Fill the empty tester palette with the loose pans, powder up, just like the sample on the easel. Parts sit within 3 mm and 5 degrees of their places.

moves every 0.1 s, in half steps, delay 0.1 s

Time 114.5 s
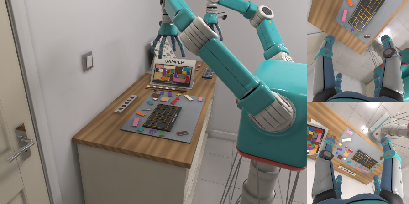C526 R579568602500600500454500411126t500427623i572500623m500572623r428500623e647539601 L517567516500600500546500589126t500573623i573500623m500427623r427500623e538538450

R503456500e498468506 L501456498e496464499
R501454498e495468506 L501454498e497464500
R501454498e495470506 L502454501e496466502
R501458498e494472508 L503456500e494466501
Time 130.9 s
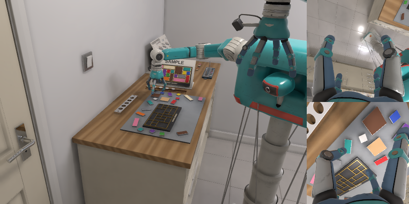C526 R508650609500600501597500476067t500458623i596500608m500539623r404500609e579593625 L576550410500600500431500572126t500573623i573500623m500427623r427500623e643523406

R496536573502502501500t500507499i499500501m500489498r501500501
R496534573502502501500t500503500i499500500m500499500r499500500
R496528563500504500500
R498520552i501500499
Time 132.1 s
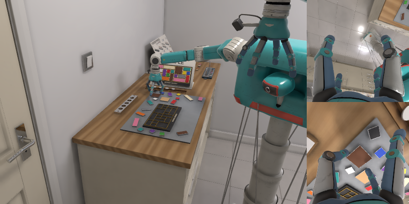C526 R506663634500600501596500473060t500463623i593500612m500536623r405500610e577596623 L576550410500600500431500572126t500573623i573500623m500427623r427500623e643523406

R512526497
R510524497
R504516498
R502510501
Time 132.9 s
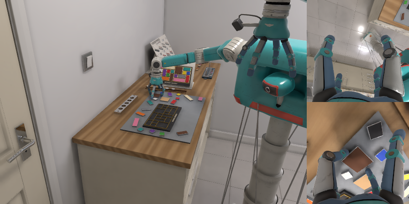C526 R508669633500600501596500472060t500463623i592500612m500536623r405500610e578599623 L576550410500600500431500572126t500573623i573500623m500427623r427500623e643523406

R500498500t500505500m500494500
Rt500505500m500494500
Rt500501500m500494500
Rt500503499m500495498
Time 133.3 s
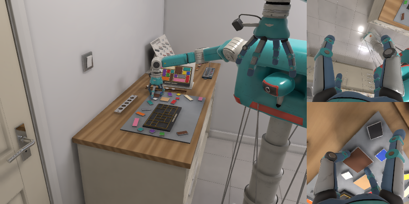C526 R508669633500600501596500472050t500468623i592500612m500532624r406500610e578599622 L576550410500600500431500572126t500573623i573500623m500427623r427500623e643523406

Rt500507498i501500499m500491497r501500500
Ri499500500r502500502
Rt500507498i498500501m500491497r503500502
Ri498500501m500491497r503500502
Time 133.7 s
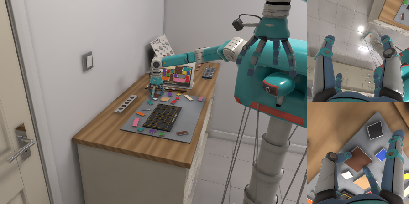C526 R508669633500600501596500472042t500472622i592500613m500527622r407500612e578599623 L576550410500600500431500572126t500573623i573500623m500427623r427500623e643523406

Rt500506498i499500501m500490497r504500503
Ri499500501r506500504
hold
R502494501i499500501r506500504
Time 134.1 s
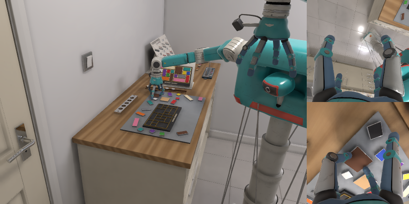C526 R508669633500600501596500472041t500472622i586500617m500527622r412500615e578599623 L576550410500600500431500572126t500573623i573500623m500427623r427500623e643523406

R502486501r506500503
R499472502
R498462499
R501462488r504500502e508490506
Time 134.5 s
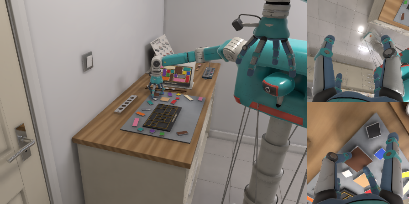C526 R508666634500600501596500472041t500472622i585500618m500527622r420500620e578598623 L576550410500600500431500572126t500573623i573500623m500427623r427500623e643523406

R504468475
R505482455
R507492437
R509498421
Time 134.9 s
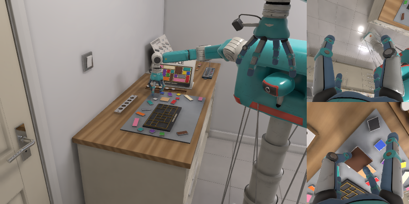C526 R508660628500600501596500472041t500472622i585500618m500527622r423500621e580596625 L576550410500600500431500572126t500573623i573500623m500427623r427500623e643523406

R511498412
R510498406
R510498406
R509496405
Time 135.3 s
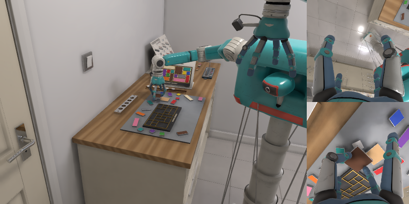C526 R511660610500600502596500472041t500472622i585500618m500527622r424500622e581597624 L576550410500600500431500572126t500573623i573500623m500427623r427500623e643523406

R509496405
R510498406e477520484
R511498409e474522482
R509500421e472520481
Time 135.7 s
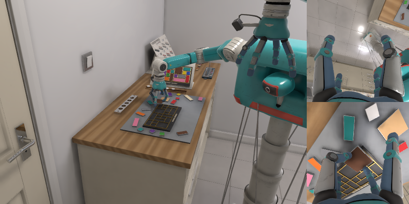C526 R513660589500600502596500472041t500472622i585500618m500527622r424500622e577600622 L576550410500600500431500572126t500573623i573500623m500427623r427500623e643523406

R506504438
R504510460
R503512477
R503508490
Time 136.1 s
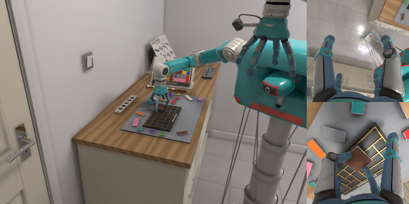C526 R514662576500600502596500472041t500472622i585500618m500527622r424500622e572603618 L576550410500600500431500572126t500573623i573500623m500427623r427500623e643523406

hold
hold
hold
R502504501
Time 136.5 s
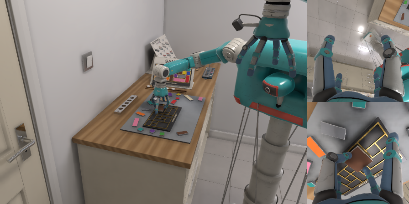C526 R514663574500600501596500472041t500472622i585500618m500527622r424500622e571604618 L576550410500600500431500572126t500573623i573500623m500427623r427500623e643523406

R501508498
R501510498
R500508500
R502506501
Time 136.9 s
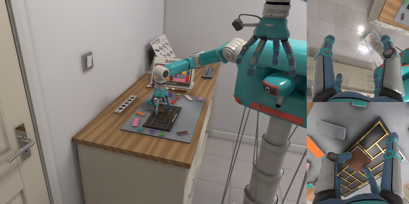C526 R514665574500600501596500472041t500472622i585500618m500527622r424500622e571605617 L576550410500600500431500572126t500573623i573500623m500427623r427500623e643523406

R502504501
hold
hold
hold
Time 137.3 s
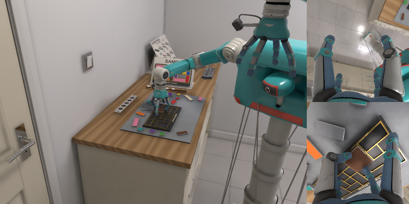C526 R514666574500600501596500472041t500472622i585500618m500527622r424500622e571606617 L576550410500600500431500572126t500573623i573500623m500427623r427500623e643523406

Rt500505498i501500499m500491497r499500499
Rt500501500i505500496m500497499r491500495
Rt500496500i509500493m500504500r488500493
Rt500495501i510500492m500506501r485500490
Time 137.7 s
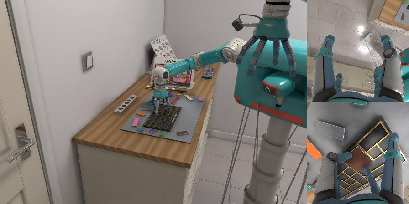C526 R514666574500600501596500472041t500472622i586500617m500527622r422500620e571606617 L576550410500600500431500572126t500573623i573500623m500427623r427500623e643523406

Rt500495501m500507501r487500491
Rr491500493
R500492500t500499500i502500498m500502500
R500482500
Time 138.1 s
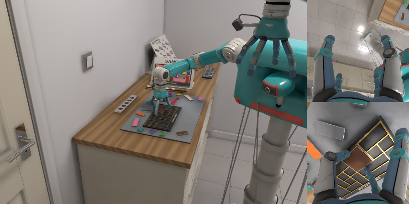C526 R514666574500600501596500472052t500467623i595500609m500533623r405500609e571606617 L576550410500600500431500572126t500573623i573500623m500427623r427500623e643523406

R498476506500498500500t500509500m500491500
R493472515500492500500t500503499m500497499
R486478530500482500500t500506498i497500502m500491497r498500499
R480488545500472500500t500505500i501500500m500495500r496500497
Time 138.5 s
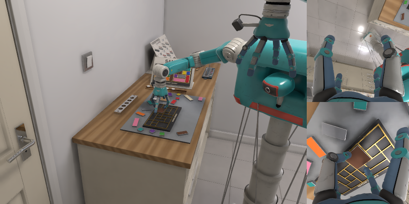C526 R513662575500600501597500474044t500472623i596500608m500529623r407500612e571603618 L576550410500600500431500572126t500573623i573500623m500427623r427500623e643523406

R474496559500464500500t500503501m500497501
R468498569500456500500t500503501m500498501
R466498575500452500500t500501500r499500499
R465498577500452500500t500505498i497500503m500493498r501500500
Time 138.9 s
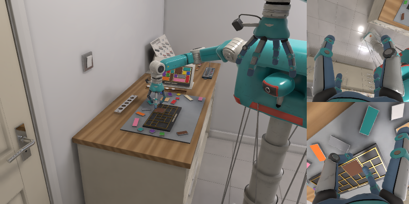C526 R508661587500600501600500500036t500475623i597500608m500525623r405500609e571598620 L576550410500600500431500572126t500573623i573500623m500427623r427500623e643523406

R468500569500456500500t500501500i499500501m500499500r499500499
R474504559500462500500t500504499i498500502m500495498r499500499
R481508541500472500500t500499500i500500499m500500501r497500497
R487514526502484501500t500503499i499500500m500495499r498500499
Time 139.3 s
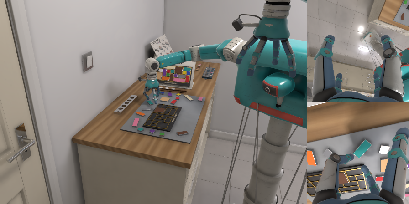C526 R501661602501600501595499531029t500479622i595500610m500521622r407500611e569594621 L576550410500600500431500572126t500573623i573500623m500427623r427500623e643523406

R494512513502492501500t500498501i502500498m500502501r497500497
Ri502500498
Rt500498501i502500498
Ri502500498m500502501
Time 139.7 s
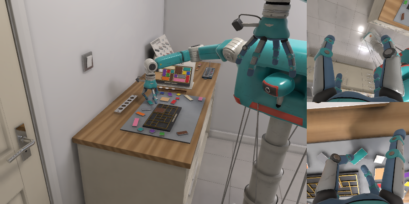C526 R499664605500600502592499539027t500479622i593500612m500519622r405500610e568595620 L576550410500600500431500572126t500573623i573500623m500427623r427500623e643523406

Ri502500498
R502506501i502500498
R502518501500498500500i502500498
R502524501
